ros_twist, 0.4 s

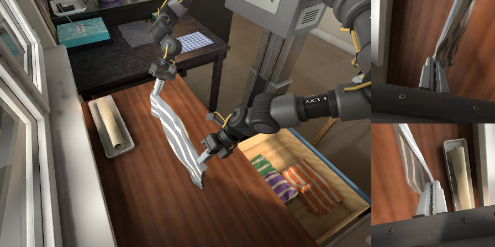R 540 -83 993, 54 21 -81, 84 -3 55, 2. L 556 314 993, 54 -17 -83, -84 3 -55, 2. Camera 783 602 1606, -32 -57 -76, -86 51 -1

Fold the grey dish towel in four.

right_twist: {linear: {x: 0.000, y: 0.000, z: 0.000}, angular: {x: 0.00, y: 0.00, z: 0.00}}
right_gripper: {position: 0.002}
left_twist: {linear: {x: 0.000, y: 0.000, z: 0.000}, angular: {x: 0.00, y: 0.00, z: 0.00}}
left_gripper: {position: 0.000}
